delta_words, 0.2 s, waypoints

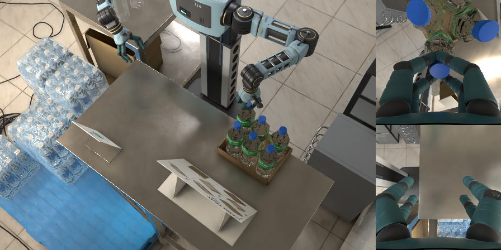R -332 1584 1235, 46 82 -34, -60 0 -80, 79, tips 19 -48 131, 19 48 131, -19 48 131, -19 -48 131. L 178 1546 913, 0 100 1, -91 1 -42, 0, tips 21 3 126, 19 -8 129, -19 -4 128, -19 7 129. Base. Camera 1840, -4 88 47, 100 5 0

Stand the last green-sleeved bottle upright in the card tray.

R away 1 tipaway 0 open 1t500499500i500500500m500500500r500500500 L down 15 away 1 tipaway 0t497481486i500538468m500534470r500463469 B500500500
